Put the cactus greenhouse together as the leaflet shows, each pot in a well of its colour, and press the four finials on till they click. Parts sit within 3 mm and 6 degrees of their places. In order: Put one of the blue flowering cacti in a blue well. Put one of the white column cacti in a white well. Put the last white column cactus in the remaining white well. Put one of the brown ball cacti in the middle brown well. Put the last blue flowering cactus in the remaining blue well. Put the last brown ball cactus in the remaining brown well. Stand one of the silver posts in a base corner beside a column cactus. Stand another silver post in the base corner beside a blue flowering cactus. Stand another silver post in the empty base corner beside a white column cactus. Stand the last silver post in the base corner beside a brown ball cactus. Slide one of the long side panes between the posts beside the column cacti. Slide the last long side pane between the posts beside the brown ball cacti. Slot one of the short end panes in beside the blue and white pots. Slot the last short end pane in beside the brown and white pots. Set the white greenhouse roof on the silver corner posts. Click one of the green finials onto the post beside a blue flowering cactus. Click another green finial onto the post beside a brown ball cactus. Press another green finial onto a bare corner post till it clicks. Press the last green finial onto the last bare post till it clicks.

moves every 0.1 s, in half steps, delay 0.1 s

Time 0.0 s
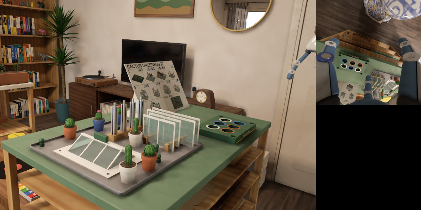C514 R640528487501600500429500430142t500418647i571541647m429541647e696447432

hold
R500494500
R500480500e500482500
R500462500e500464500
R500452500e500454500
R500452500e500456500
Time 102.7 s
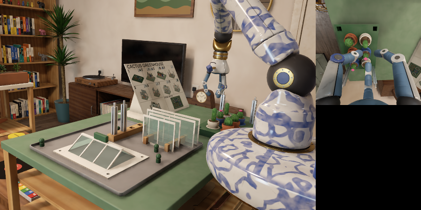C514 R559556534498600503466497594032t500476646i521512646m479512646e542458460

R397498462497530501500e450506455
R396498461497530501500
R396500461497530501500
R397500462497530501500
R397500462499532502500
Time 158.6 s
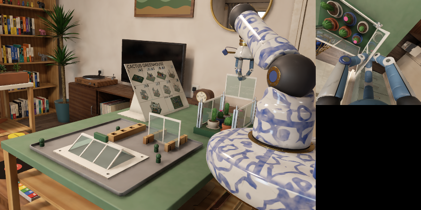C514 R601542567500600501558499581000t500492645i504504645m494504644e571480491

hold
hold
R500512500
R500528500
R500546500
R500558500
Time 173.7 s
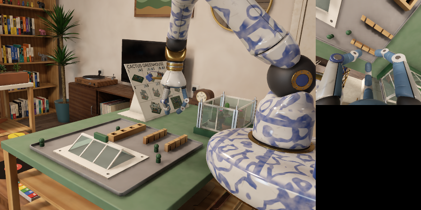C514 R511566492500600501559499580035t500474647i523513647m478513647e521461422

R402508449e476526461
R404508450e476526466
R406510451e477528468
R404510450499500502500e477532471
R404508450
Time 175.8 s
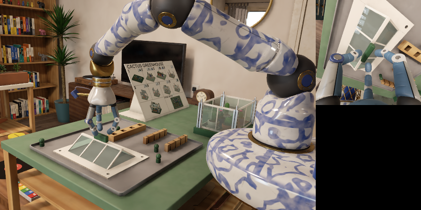C514 R457580464501600501559499580035t500474647i523513647m478513647e506484407

R502520501
hold
hold
R500498500
Rt500511500i491495500m509495500
Rt500513500
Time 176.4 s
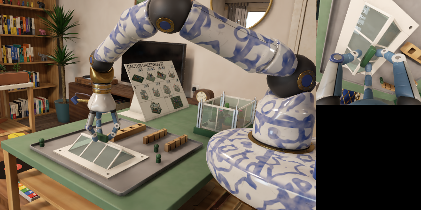C514 R457582464500600501559499580035t500475647i522513647m478513647e505485408

Rt500515499i491494500m509495500
Rt500515497i491494499m510494499
Rt500518495i491492498m510492498
Rt500521492i490490496m511489496
Rt500524488i488486493m512485492
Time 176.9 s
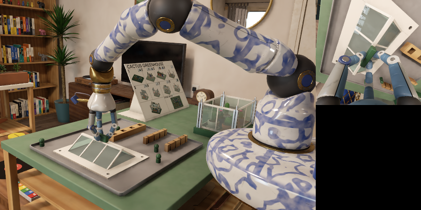C514 R457582464500600501559499581017t500486649i515511649m486511649e505485408

Rt500528483i487483491m510483492
Rt500530480i488481491m508482492
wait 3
R513476510500496500500
R527450518500492500500
R544430527500486500500t500510494i497494496m502494496
R559424538500478500500t500516491i498490496m502491496
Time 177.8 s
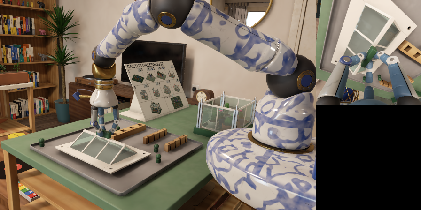C514 R461575466500600501556499583016t500488648i514512649m486512649e509478408

R567422545500476500500t500522486i498487495m501488495e536440514
R571422545501476498500t500527483i496482493m503483493
R570422542499476497500t500527483i492480492m506480492
R571422545499474497500t500526483i490479490m509479491
R573426549501474498500
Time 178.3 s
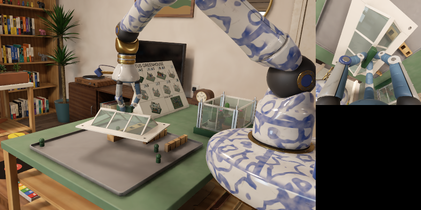C514 R478555477500600501536500593016t500489647i514512648m486512647e520461413

R575432550501474498500
R579440552501472498500e542462526
R586450556499470497500e540466530
R589462558499468497500e540470534
R593472560501468498500e538474538
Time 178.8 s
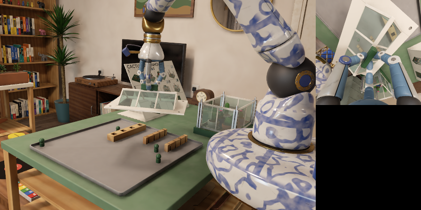C514 R502539492500600500508500600016t500489647i514512647m487512647e532451421

R593482560501466498500
R594490558501466498500
R595496559500468500500
R594498561500468500500
R594498561501466498500
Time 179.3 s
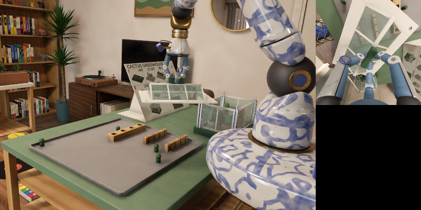C514 R524537506499600500481500598016t500488647i514512647m487512647e542446433

R594498558501466498500e519502548
R594496558501466498500
R593498560501466498500
R594498561501468498500
R595498559501468498500
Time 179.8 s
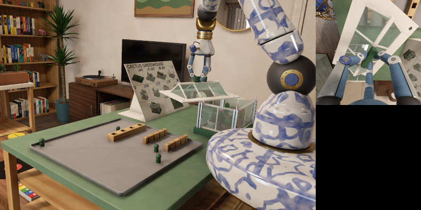C514 R549537522500600500451500587016t500488647i514512647m487512647e548448447

R594498558501466498500
R594498558500466500500
R594498558502466501500e530522561
R590500556503468499500
R572510543501474498500
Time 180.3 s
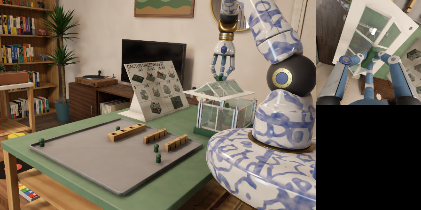C514 R574537537499600499427500568016t500488647i514512647m487512647e556453463

R549518530501482498500
R525512517
hold
R500498500502500501500
hold
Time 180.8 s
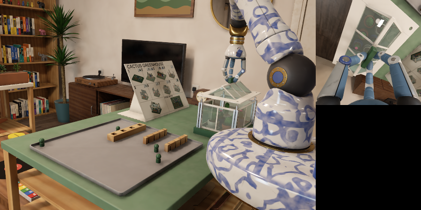C514 R583540543500600500420500560016t500488647i514512647m487512647e559456469

hold
hold
hold
R499510497498500499500
R499520497496500500500
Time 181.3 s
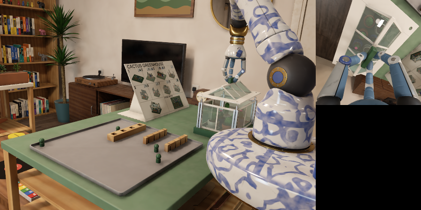C514 R583541543500600500420500559016t500488647i514512647m487512647e559456469

R498522499496500500500
R500518500
hold
hold
R500498500
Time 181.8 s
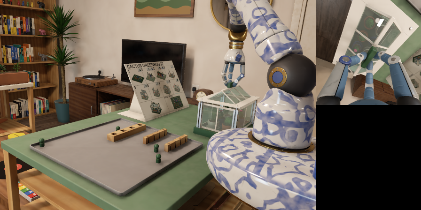C514 R583545543500600498420502559016t500488647i514512647m487512647e559458471

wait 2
R498502499
R498508499
R500510500
R503508499
R501504498
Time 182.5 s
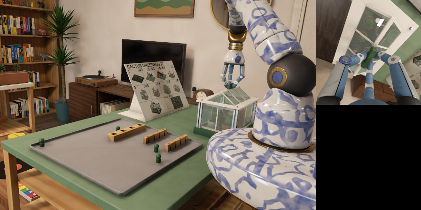C514 R583547543500600497420502559016t500488647i514512647m487512647e559458471

hold
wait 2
R500500500t500504499i499497500m501497500
R500498500t500499500i499500500m501500500
Ri501500500m499500500
Rt500499499i502500499m499500499
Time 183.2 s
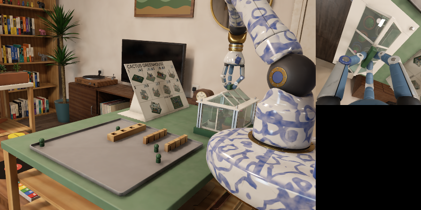C514 R583548543500600498420501559020t500486648i515514648m486513647e559458471

Rt500499499i502500499m498500499
Rt500498500i503501500m497501500
Rt500491499i507501500m492501500
Rt500492499i506500499
Rt500495499i504499499m495499499
R498484499i501498500
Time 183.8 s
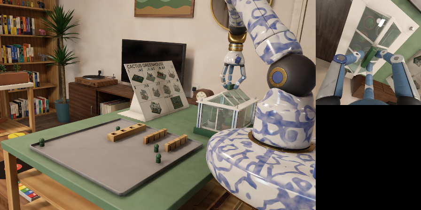C514 R583548543500600498420501559033t500477647i521514647m479514647e559458471

R496460495t500501500
R476456477m500499500
R443472454m501499500
R423490438i498499499m502498500e470466435
R415498431m503498500e471468430
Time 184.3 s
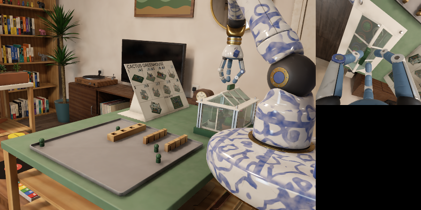C514 R575540536500600498420501559032t500478647i521513647m478513646e556451461

R416500429500498500500i498499500e480470431
R418498430e488472433
R418498430
R417500432
R417502432
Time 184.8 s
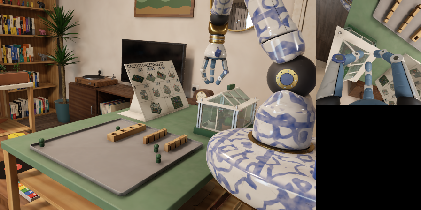C514 R551540516500600499419501559028t500478647i519511647m481511646e553444443

R418502430
R420510431
R420520434
R421534437501500503500e480500470
R426548440
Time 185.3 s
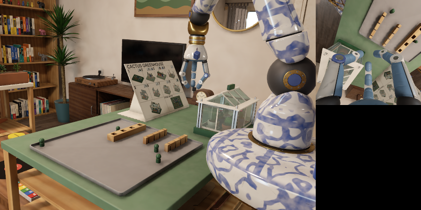C514 R531544500501600499419501559028t500478647i519511647m481511646e551441432

R433562444500498500500
R439572449
R443576454
R448580454
R450582458501500503500
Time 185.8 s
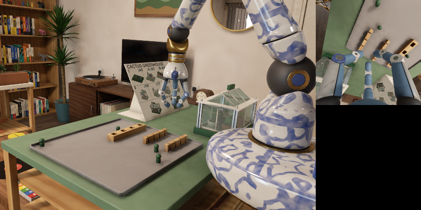C514 R514562486501600499419501558028t500478647i519511647m481511646e538447430

R449584460
R458576465
R469564473e460534502
R483542486
hold
